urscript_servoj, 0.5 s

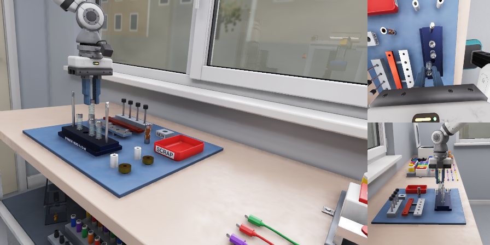R joints 29 15 112 0 52 -118, 464 -220 138, 1 -1 -100, -100 2 -1, 17. Torso joints 429. Base. Camera 68 -847 284, 78 57 -26, 61 -79 10
servoj([0.4996, 0.2618, 1.9600, 0.0015, 0.9040, -2.0545])
rq_move(215)
set_torso([0.429])
set_base([0.000, 0.000, 0.0000])

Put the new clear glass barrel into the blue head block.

servoj([0.5036, 0.2282, 2.0019, 0.0009, 0.9021, -2.0579])
rq_move(229)
set_base([0.000, 0.000, 0.0001])
